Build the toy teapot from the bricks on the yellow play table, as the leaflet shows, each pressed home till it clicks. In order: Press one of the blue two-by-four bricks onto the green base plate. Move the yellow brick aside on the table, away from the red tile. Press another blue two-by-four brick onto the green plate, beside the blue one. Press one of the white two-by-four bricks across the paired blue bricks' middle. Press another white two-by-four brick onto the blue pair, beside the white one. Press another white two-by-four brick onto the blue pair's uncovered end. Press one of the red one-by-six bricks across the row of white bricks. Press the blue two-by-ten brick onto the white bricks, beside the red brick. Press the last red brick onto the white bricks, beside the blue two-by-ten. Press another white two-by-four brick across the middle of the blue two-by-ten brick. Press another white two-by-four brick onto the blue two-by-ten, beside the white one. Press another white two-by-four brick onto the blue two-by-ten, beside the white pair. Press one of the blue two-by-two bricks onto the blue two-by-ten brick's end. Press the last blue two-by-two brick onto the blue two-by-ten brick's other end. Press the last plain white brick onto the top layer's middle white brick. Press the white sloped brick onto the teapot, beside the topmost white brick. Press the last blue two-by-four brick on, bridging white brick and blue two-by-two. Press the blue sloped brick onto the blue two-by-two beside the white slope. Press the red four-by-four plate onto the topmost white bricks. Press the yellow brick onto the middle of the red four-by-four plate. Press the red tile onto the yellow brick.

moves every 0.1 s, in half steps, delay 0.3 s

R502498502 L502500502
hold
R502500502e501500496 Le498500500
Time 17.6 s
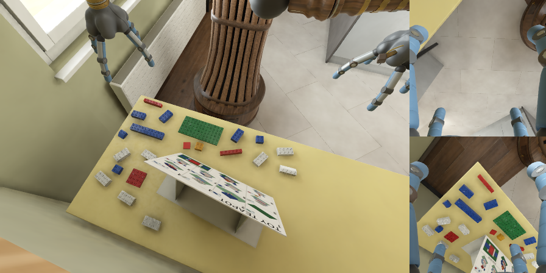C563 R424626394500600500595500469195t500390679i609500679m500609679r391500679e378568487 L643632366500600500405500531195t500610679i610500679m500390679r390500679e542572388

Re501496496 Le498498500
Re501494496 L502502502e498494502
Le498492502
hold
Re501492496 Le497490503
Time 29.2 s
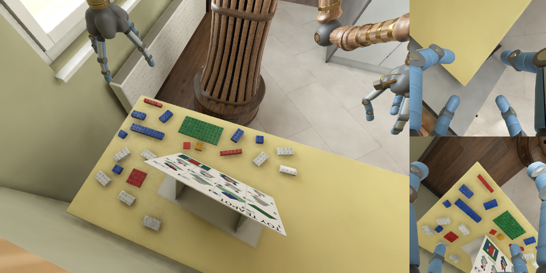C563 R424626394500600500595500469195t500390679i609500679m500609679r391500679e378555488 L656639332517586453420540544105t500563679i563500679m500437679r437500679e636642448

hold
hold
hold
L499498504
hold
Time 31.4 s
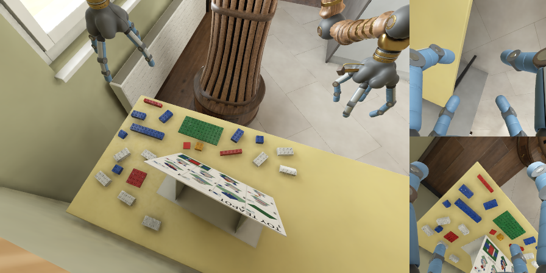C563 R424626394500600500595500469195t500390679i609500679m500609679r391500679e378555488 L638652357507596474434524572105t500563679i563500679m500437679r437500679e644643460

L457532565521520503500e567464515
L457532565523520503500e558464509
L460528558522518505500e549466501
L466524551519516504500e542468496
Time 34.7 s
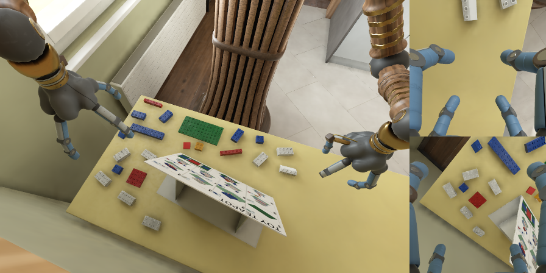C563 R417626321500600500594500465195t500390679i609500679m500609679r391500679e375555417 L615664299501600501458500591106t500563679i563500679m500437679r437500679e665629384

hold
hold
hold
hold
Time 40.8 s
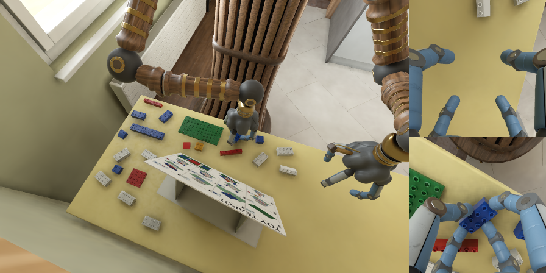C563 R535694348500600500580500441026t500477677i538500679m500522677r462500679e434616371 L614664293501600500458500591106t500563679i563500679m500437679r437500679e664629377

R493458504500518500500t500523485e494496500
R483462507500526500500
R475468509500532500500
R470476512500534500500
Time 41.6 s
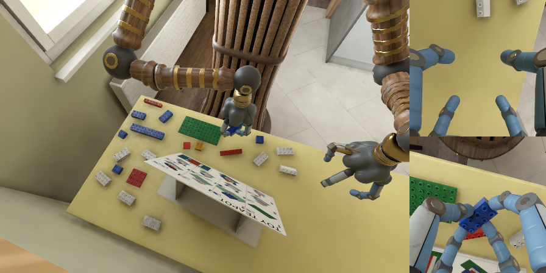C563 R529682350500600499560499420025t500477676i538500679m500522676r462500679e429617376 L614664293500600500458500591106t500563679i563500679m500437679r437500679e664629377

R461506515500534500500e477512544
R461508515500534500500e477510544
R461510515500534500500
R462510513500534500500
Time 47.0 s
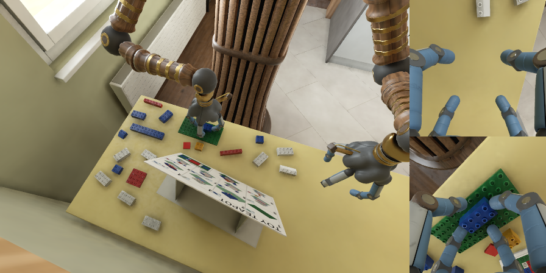C563 R499692358500600500469500405052t500464679i540500680m500536679r460500680e413627417 L614664293501600500458500591106t500563679i563500679m500437679r437500679e664629377

Rt500504496i485500495m500492494r515500495
Rt500513489i469500486m500477484r531500486
R499494502t500524482i457500475m500464472r543500475
R499490502t500524484i456500474m500465474r544500474
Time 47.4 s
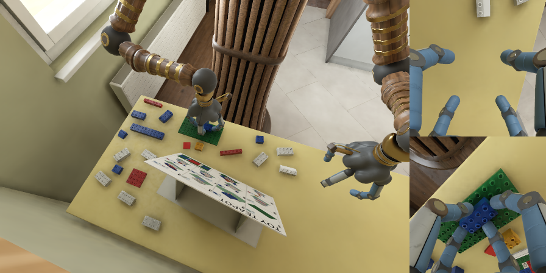C563 R498692358500600500469500405028t500476679i541500679m500525680r459500679e413627417 L614664293501600500458500591106t500563679i563500679m500437679r437500679e664629377

R495488504500502500500m500466476
R490490507500504500500
R486494510500506500500
R487498512500506500500
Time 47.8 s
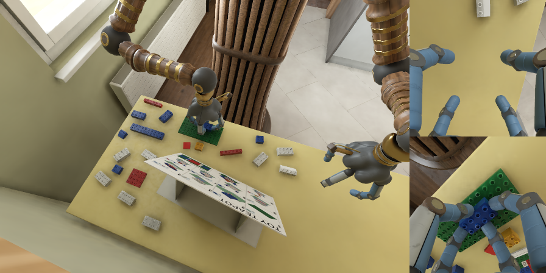C563 R498691358500600500469500405025t500478676i538500678m500522676r462500678e412627417 L614664293501600500458500591106t500563679i563500679m500437679r437500679e664629377

R488500510500506500500
R491500507
R497500505
hold
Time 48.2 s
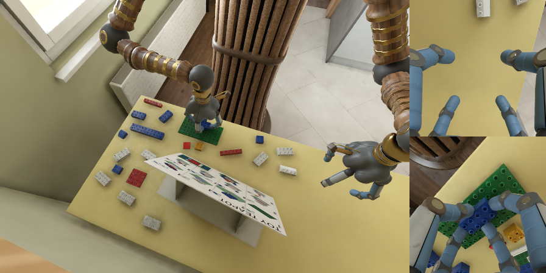C563 R496690360500600500466500406025t500478676i538500678m500522676r462500678e411627420 L614664293501600500458500591106t500563679i563500679m500437679r437500679e664629377

hold
R498510501
R496518501
R498516501t500522486m500467477
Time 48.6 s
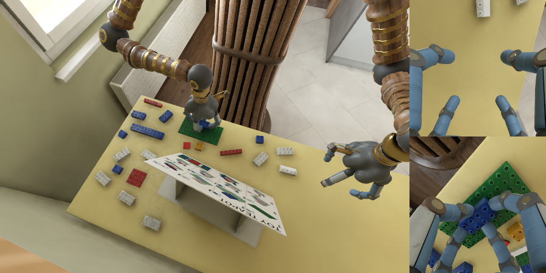C563 R495690361500600500464500407025t500478676i538500678m500522676r462500678e410626421 L614664293501600500458500591106t500563679i563500679m500437679r437500679e664629377

R500508500
R498502501
R496502499
R499502498
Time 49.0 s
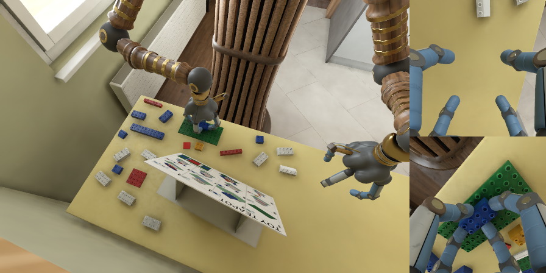C563 R495693360500600500464500407025t500478676i538500678m500522676r462500678e410627421 L614664293501600500458500591106t500563679i563500679m500437679r437500679e664629377

R502502499
R503502503
R502502508
R498502507
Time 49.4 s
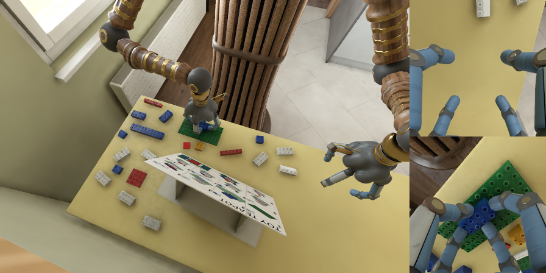C563 R495693360500600500464500407025t500478676i538500678m500522676r462500678e410627421 L614664293501600500458500591106t500563679i563500679m500437679r437500679e664629377

R495502505
R494502502
R496502499t500521487i456500474m500468478r544500474
R498504499
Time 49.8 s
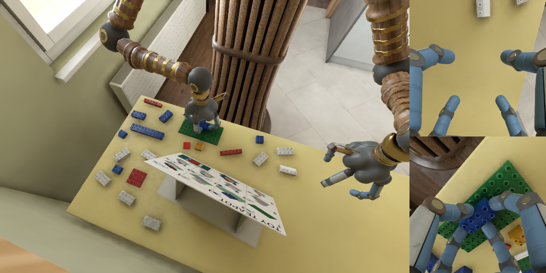C563 R495693360500600500464500407025t500478676i538500678m500522676r462500678e410627422 L614664293501600500458500591106t500563679i563500679m500437679r437500679e664629377

R501508502
R501516502
R501524502
R501526502t500523485i457500476m500466475r543500475
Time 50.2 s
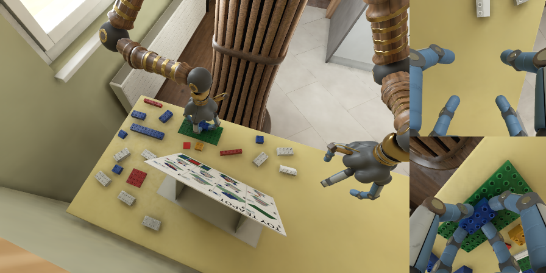C563 R495693360500600500464500407025t500478676i538500678m500522676r462500678e410627422 L614664293501600500458500591106t500563679i563500679m500437679r437500679e664629377

R501524502
R501526502
R499524502
R499514502
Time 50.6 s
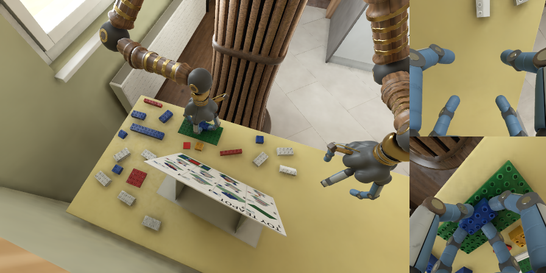C563 R495694360500600500464500407024t500478676i538500677m500522676r462500677e411627422 L614664293501600500458500591106t500563679i563500679m500437679r437500679e664629377

R499506502
R501504502
hold
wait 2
R501514502
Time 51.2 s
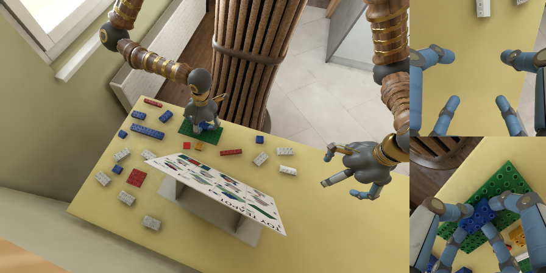C563 R495694360500600500464500407024t500478676i538499678m500522676r462500677e410627422 L614665293501600500458500591106t500563679i563500679m500437679r437500679e664629377

R501522502
R499528502
R499534502
R501534502502500499500
R501532502
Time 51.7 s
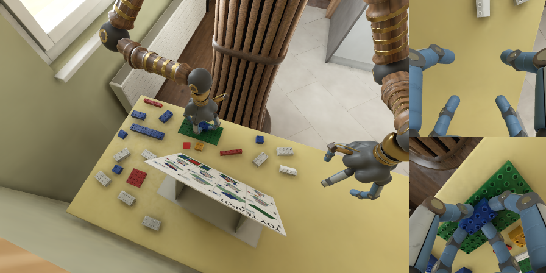C563 R495694360500600500464500407024t500478676i538500677m500522676r462500677e411627422 L614664293501600500458500591106t500563679i563500679m500437679r437500679e664629377

R499518502
R499506502
R499504502
hold
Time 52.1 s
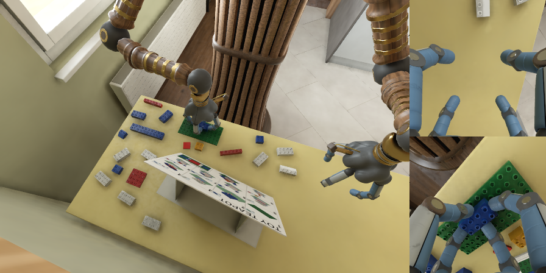C563 R495694360501600500464501407024t500478676i538500677m500522676r462500677e411627422 L614664293500600500458500591106t500563679i563500679m500437679r437500679e664629377

hold
hold
R501502502t500518490i466500484m500473483r534500484
Rt500506497i488500496m500490495r512500496
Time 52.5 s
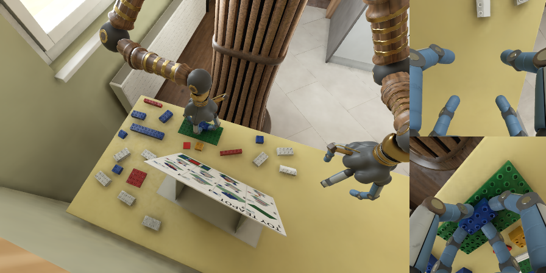C563 R495694360501600501464501407024t500478676i538500677m500522676r462500677e411627422 L614664293501600500458500591106t500563679i563500679m500437679r437500679e664629377

Rt500499500i500500501m500501500r500500501
R499500502i501500500r499500500
Rt500499500i502500500m500501500r499500500
R499498502t500498499m500501499r498500499
R499484502t500492500i505500500m500507500r494500500
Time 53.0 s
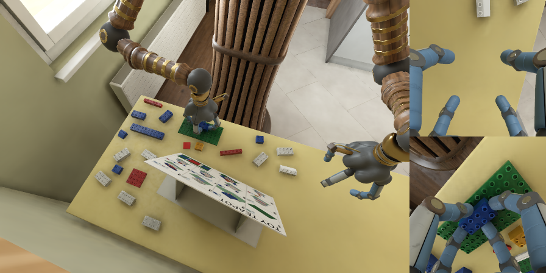C563 R495693360501600501464501407028t500476677i539500678m500524677r461500678e411627422 L614664293501600500458500591106t500563679i563500679m500437679r437500679e664629377

R500468500t500480501i513500500m500521501r487500500
R498458484t500480502i514500500m500521502r486500501
R495458466t500486502i509500501m500516502r492500501
R492476440500498500500i501500500r498500500
R490498420499496502500t500498501i497500501m500503501r503500501e514494446
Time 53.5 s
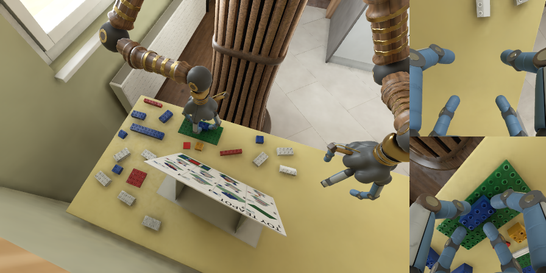C563 R495690360501600501464501407044t500467677i545500678m500531677r455500678e410627421 L614664293501600500458500591106t500563679i563500679m500437679r437500679e664629377

R490512420i495500500r504500500e514492446
R491516430498498501500i495500500r505500500
R492514450
R494510471
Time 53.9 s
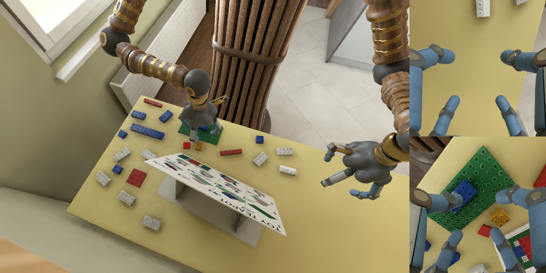C563 R493684347500600501466501406073t500453679i552500679m500546678r447500678e413626412 L614664293501600500458500591106t500563679i563500679m500437679r437500679e664629377

R496504487
hold
R499500502498498501500
R499500502
